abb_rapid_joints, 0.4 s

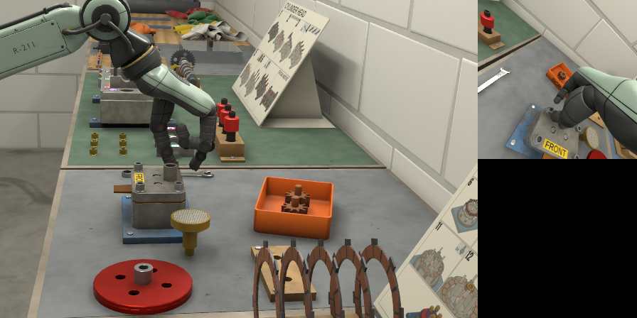R joints -27 1 110 -1 -75 0, 519 244 91, 0 -1 -100, 89 45 0, 7, tips 15 37 148, 21 75 150, 8 52 89, -13 48 79. Torso joints 771. Camera 911 -761 452, -27 91 -31, 95 30 5
MoveAbsJ [-27.2,1.4,110.4,-0.7,-75.0,0.5], vmax, fine, tool0;
g_MoveTo 7.5;
Set_thumb [14.6,36.6,148.2];
Set_index [20.8,74.8,149.9];
Set_middle [8.3,51.6,88.6];
Set_ring [-13.3,48.4,79.3];
Set_torso [771.0];

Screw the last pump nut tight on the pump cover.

MoveAbsJ [-31.2,1.1,110.7,-2.9,-75.0,4.3], vmax, fine, tool0;
g_MoveTo 6.4;
Set_thumb [23.1,39.1,148.2];
Set_index [20.3,74.6,149.8];
Set_middle [8.2,52.7,89.5];
Set_ring [-13.3,48.4,79.1];
